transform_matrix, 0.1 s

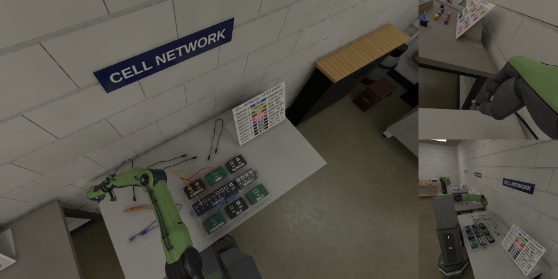R 451 -619 963, 29 10 -95, 93 -26 25, 1, tips 15 35 124, 16 57 125, 6 44 64, -10 42 57. Base. Camera -36 -242 2116, -18 -38 -91, -92 38 2
matrix: 0.224 0.932 0.286 0.451 0.959 -0.263 0.104 -0.619 0.172 0.251 -0.952 0.963; gripper: 0.001; thumb: 0.015 0.035 0.124; index: 0.016 0.057 0.125; middle: 0.006 0.044 0.064; ring: -0.010 0.042 0.057
base: 0.000 0.000 0.000

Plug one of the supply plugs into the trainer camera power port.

matrix: 0.183 0.945 0.272 0.463 0.983 -0.182 -0.029 -0.615 0.022 0.273 -0.962 0.965; gripper: 0.000; thumb: 0.016 0.043 0.123; index: 0.017 0.050 0.123; ring: -0.010 0.041 0.058
